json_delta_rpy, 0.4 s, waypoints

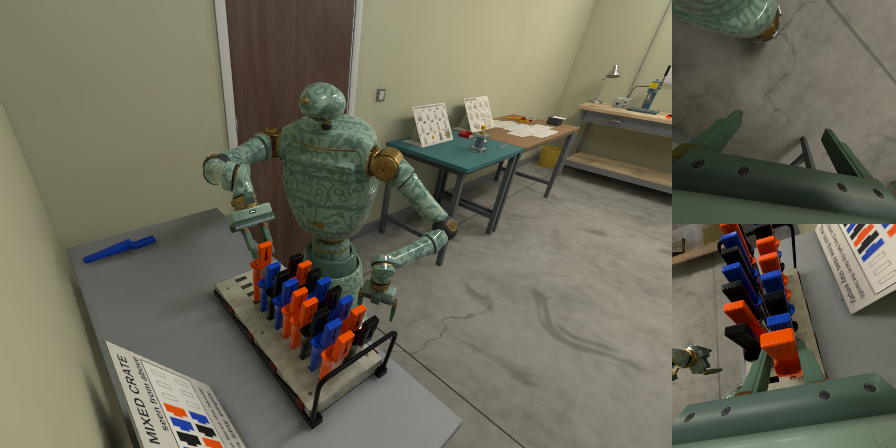R 648 69 1000, 28 54 -79, 88 -47 0, 35. L 339 327 627, 0 0 -100, 0 100 0, 110. Base. Camera 1264 505 1515, -81 -31 -49, -39 92 6

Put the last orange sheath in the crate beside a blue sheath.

{"right": {"position": {"x": -3.3, "y": -4.5, "z": -28.2}, "rotation": {"roll": 0.0, "pitch": -0.1, "yaw": 0.0}, "grip": 0.27}, "left": {"position": {"x": -0.2, "y": -0.4, "z": 0.4}}}
